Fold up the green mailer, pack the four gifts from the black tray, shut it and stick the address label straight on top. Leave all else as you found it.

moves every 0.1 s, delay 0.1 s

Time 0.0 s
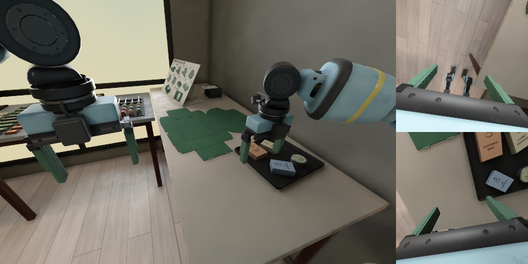C532 R548574338500600500593500538110e615530303 L456552303500600500592500538110e404511248 E478532

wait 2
B501501499
B502503497
B502505496
B503507494
B504508493
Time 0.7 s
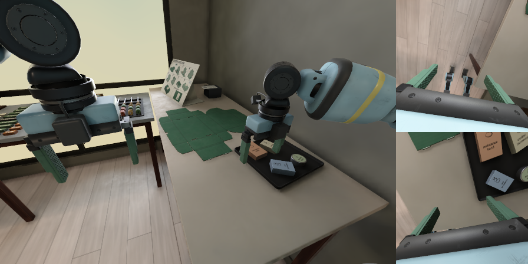C532 R548574338500600500593500538110e615530303 L456552303500600500592500538110e404511248 E478532

B505509492
B506510491
B507512489
B508514488
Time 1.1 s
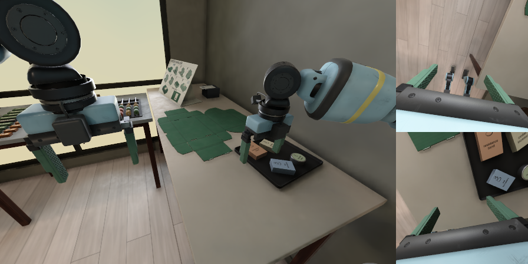C532 R548574338500600500593500538110e615530303 L456552303500600500592500538110e404511248 E478532

B508515487
B509516485
B510517484
B510519483
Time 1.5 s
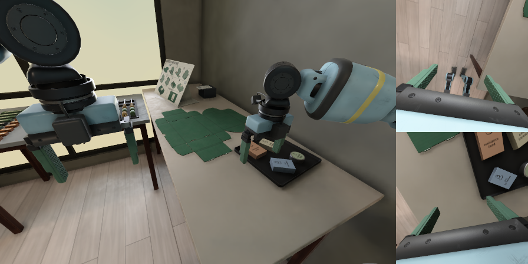C532 R548574338500600500593500538110e615530303 L456552303500600500592500538110e404511248 E478532

B511520482
B512522481
B513523479
B513524478
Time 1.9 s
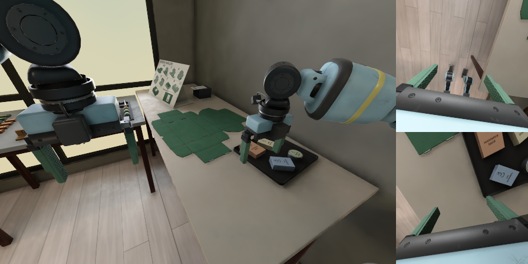C532 R548574338500600500593500538110e615530303 L456552303500600500592500538110e404511248 E478532

B514525477
B515526477
B516528475
B516529474
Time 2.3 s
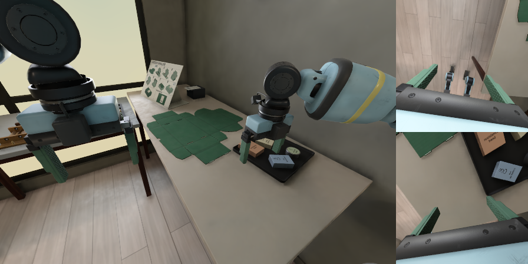C532 R548574338500600500593500538110e615530303 L456552303500600500592500538110e404511248 E478532

B517530473
B518530473
B518531472
B518533470
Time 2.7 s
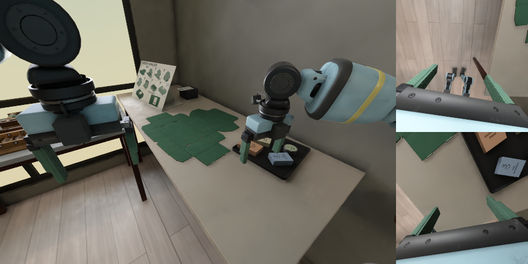C532 R548574338500600500593500538110e615530303 L456552303500600500592500538110e404511248 E478532

B519534469
B520534469
B520535469
B520536468
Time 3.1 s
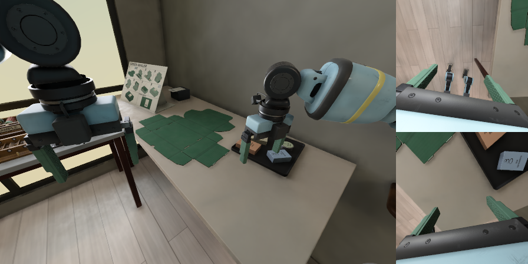C532 R548574338500600500593500538110e615530303 L456552303500600500592500538110e404511248 E478532

B521537467
B522537466
B522538465
B522538465
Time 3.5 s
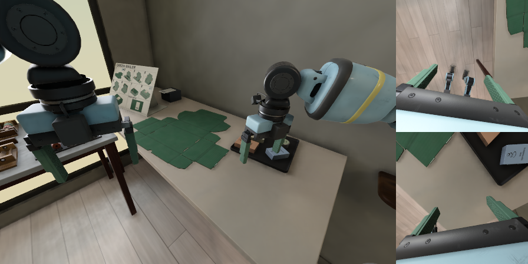C532 R548574338500600500593500538110e615530303 L456552303500600500592500538110e404511248 E478532

B522538465
B523539465
B523540464
B523540464
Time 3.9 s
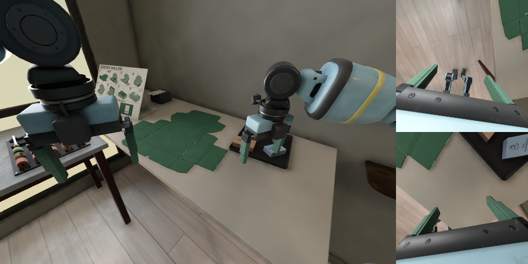C532 R548574338500600500593500538110e615530303 L456552303500600500592500538110e404511248 E478532

B523540464
B523540463
B524541463
B524541463
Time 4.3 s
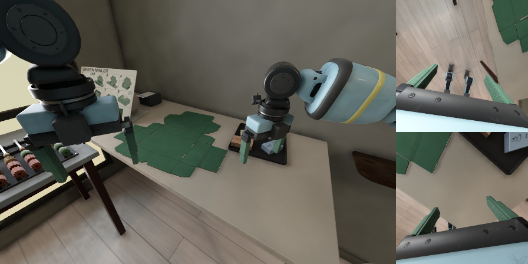C532 R548574338500600500593500538110e615530303 L456552303500600500592500538110e404511248 E478532

B524541463
B523540463
B523540463
B523541463
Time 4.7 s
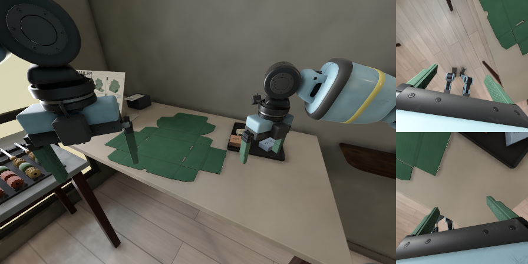C532 R548574338500600500593500538110e615530303 L456552303500600500592500538110e404511248 E478532

B524541463
B524540463
B523540464
B523540464
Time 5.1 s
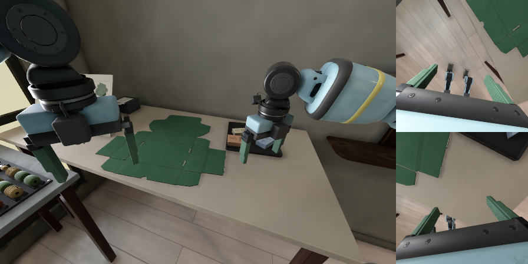C532 R548574338500600500593500538110e615530303 L456552303500600500592500538110e404511248 E478532

B523539464
B522539465
B522538466
B522538466
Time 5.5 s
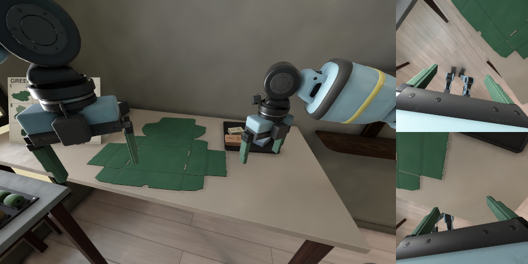C532 R548574338500600500593500538110e615530303 L456552303500600500592500538110e404511248 E478532

B521537466
B521537467
B521536467
B520535468
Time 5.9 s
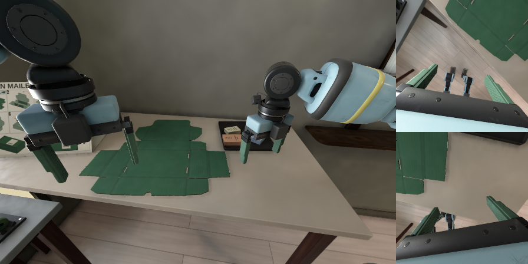C532 R548574338500600500593500538110e615530303 L456552303500600500592500538110e404511248 E478532

B520534469
B519534470
B519533470
B518532471
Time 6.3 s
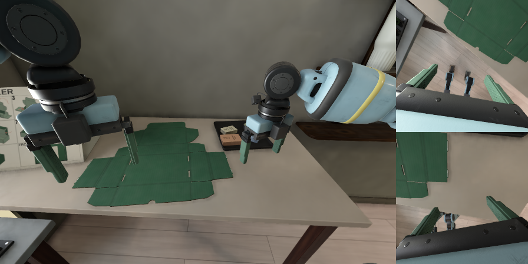C532 R548574338500600500593500538110e615530303 L456552303500600500592500538110e404511248 E478532

B518531472
B517530473
B516529474
B516528475
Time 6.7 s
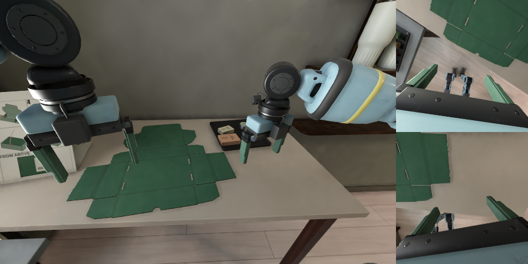C532 R548574338500600500593500538110e615530303 L456552303500600500592500538110e404511248 E478532

B515527476
B514526476
B514524477
B513523479
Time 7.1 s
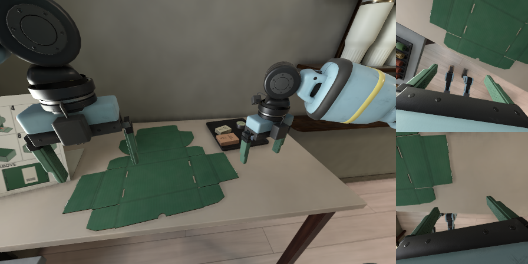C532 R548574338500600500593500538110e615530303 L456552303500600500592500538110e404511248 E478532

B512522481
B512521482
B511519482
B510518483
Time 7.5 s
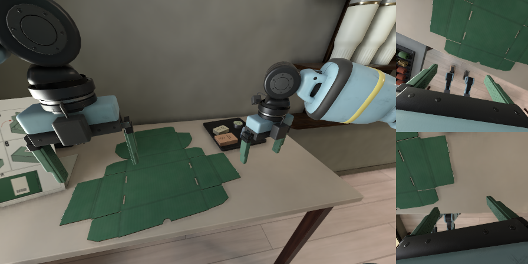C532 R548574338500600500593500538110e615530303 L456552303500600500592500538110e404511248 E478532

B509517485
B508515487
B508514488
B507512489
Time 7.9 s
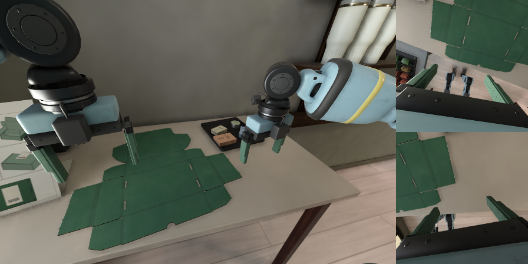C532 R548574338500600500593500538110e615530303 L456552303500600500592500538110e404511248 E478532

B506511490
B505510491
B504508493
B504506494
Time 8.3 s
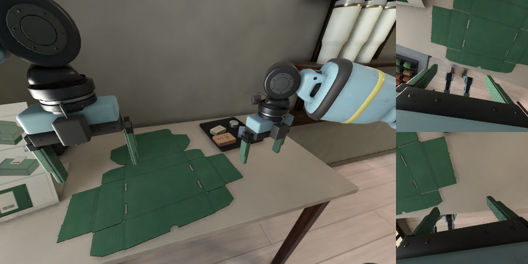C532 R548574338500600500593500538110e615530303 L456552303500600500592500538110e404511248 E478532

B503505496
B502504497
hold
B500501499
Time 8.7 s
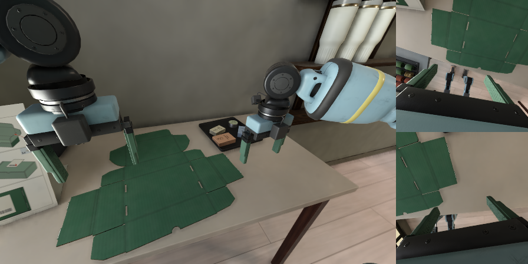C532 R548574338500600500593500538110e615530303 L456552303500600500592500538110e404511248 E478532

hold
hold
hold
E502505
E508524
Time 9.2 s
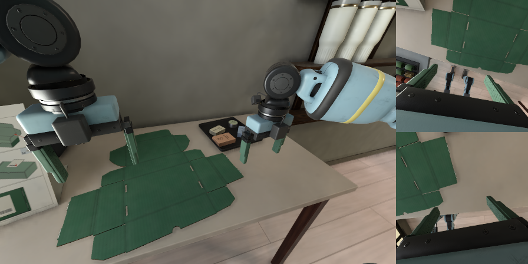C532 R548574338500600500593500538110e615530303 L456552303500600500592500538110e404511248 E478532

E516549
E520565
E518559
hold
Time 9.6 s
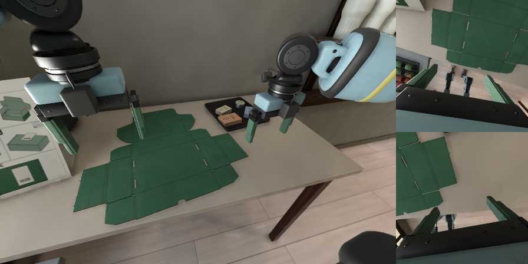C541 R553570337500600500594500533110e619527298 L460549306500600500594500533110e405508255 E481541

hold
hold
hold
hold
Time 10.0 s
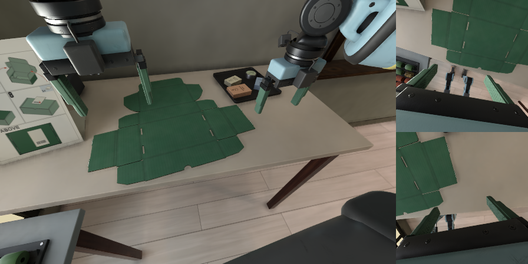C548 R558568336500600500596500529110e621524295 L463546310500600500595500530110e406505260 E483548

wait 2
R495502506501500500460 L495505504501500500460
R490505514502500501460 L489511510502500501460
R483508523504499501460 L480519517504499501460
R479510530505499502460 L473525523505499502460
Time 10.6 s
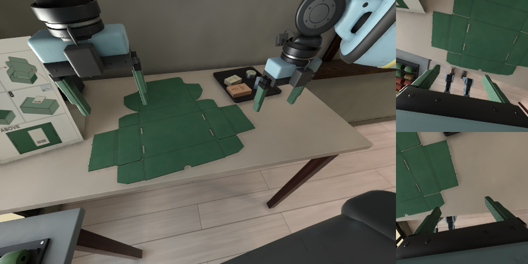C548 R556569339499600501596500529096e619524297 L461549312499600501595500530091e405507260 E483548

R475511534506499502460 L469529526506499502460
R474512536507499502460e476500516 L468530527507499502460e488515498
R474512536507499502460e475500515 L467530527507499502460e488515497
R474511537507499502462e474503515 L467529528507499502466e491515499
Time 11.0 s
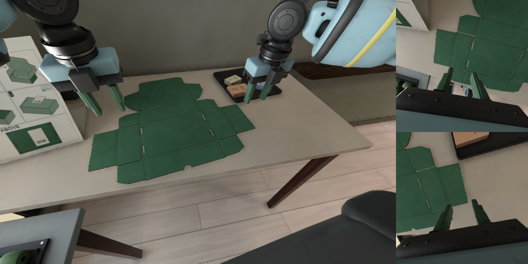C548 R546574353497600509595500531038e610525304 L449560322496599509595500531034e400514259 E483548

R474512537507498502500e473505515 L468530528506499502500
R474512536507498503500e472505513 L469529527506499502500e496509500
R475512535507499503500 L469529526507499502500e493517501
R477510532507499502500 L470526525507499502500e494520500
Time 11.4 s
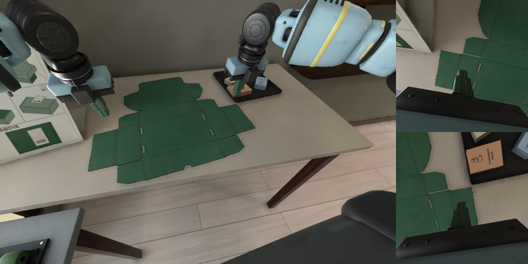C548 R534579368493598518594500533000e598526310 L435573334493598518595500533000e397519259 E483548

R481508525505499501500 L477522519505499502500
R487506518503500501500 L485513512
R494502510502500501500 L494505506502500500500
L499502502501500500500
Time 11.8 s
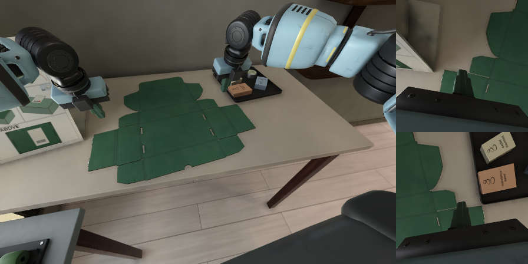C548 R526582379491596525594500534000e588529313 L425582342491596525594500534000e395526259 E483548

hold
hold
R503511498 L501510501
R505522496 L502522502
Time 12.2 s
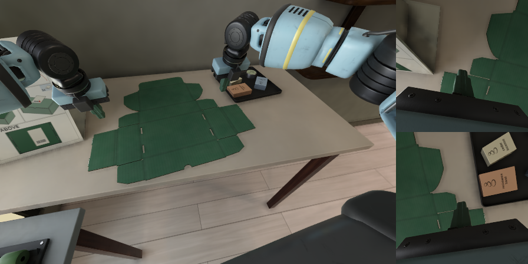C548 R526583380491596526594500534000e587529314 L424583343491596526594500534000e395526259 E483548

R506529495 L502529502
R506527496 L502527502
R504522496 L501521501
R502515498 L501514500
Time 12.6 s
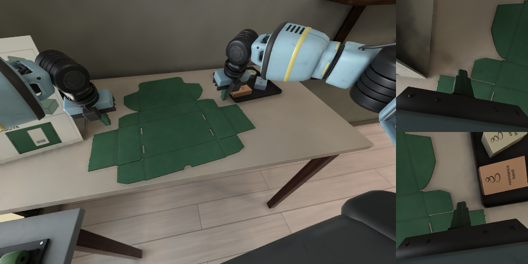C548 R528593378491596526594500534000e590534313 L425593344491596526594500534000e396532261 E483548

R501507499e500499500 L500508499
hold
R500501500
hold
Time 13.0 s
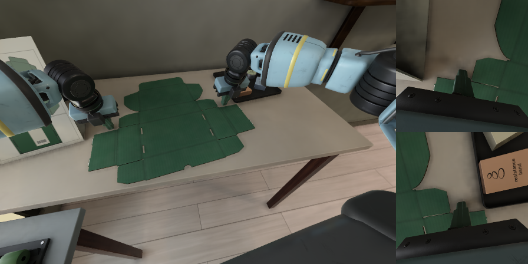C548 R529597378491596526594500534000e591535313 L425597344491596526594500534000e396534261 E483548

hold
R500503500
R500504500
R500505501500501500500
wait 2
R505504493 L506503492
R511504486 L511502485e495495496
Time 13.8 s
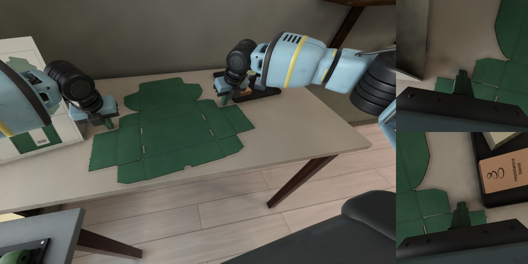C548 R529597378491596526594500533000e591535314 L425597344491596526594500534000e396534261 E483548

R516503479 L516502478e494494495
R518503476 L518501476
R517502477 L517501478
R514500481 L514499482
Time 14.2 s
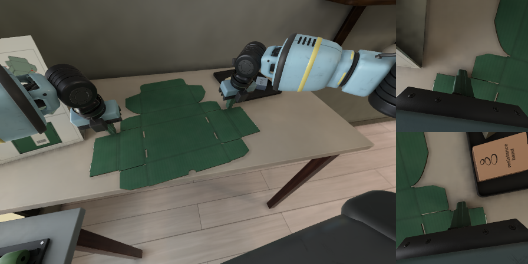C548 R534597371490596527594500533000e600535310 L430597337490596526594500534000e393532259 E483548

R508487490 L508487491
R499475496499500499540 L504476498500502501540
R485477483496499498540e492486503 L511477492500511506500e504483500
R476490464493500497540e488488504 L523486481501521512500e506482503
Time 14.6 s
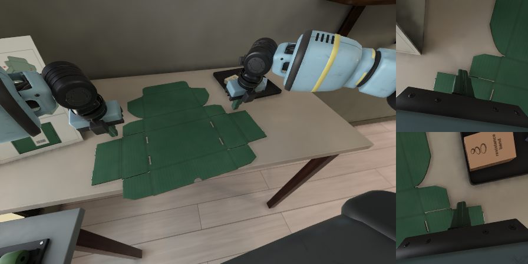C548 R537592366491596526594500533000e604533308 L434591332490596526595501533006e392529257 E483548

R473498455491500497540e487493505 L531494474501526515500e507484505
R472501453491500497540e484496506 L533498471501528516500e512487505
R471502453491500497534e482496507 L534500470501529517500e514487508
R471501453491500497500 L535500469501529517500e518487510
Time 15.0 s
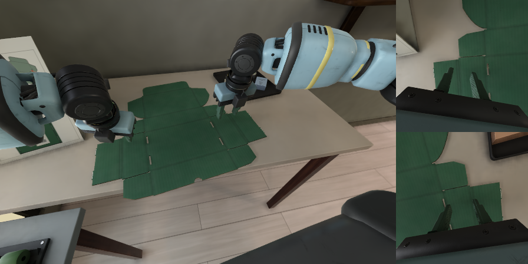C548 R526590349495599515594500533056e599530310 L446588322481593533598521498040e395523259 E483548

R473502453491500497500 L536500469501529517500e523486512
R474502457492500498500 L535498470502528517500
R482512470495500498500 L536500470501528516500
R491520485497500499500 L536500470501528516500
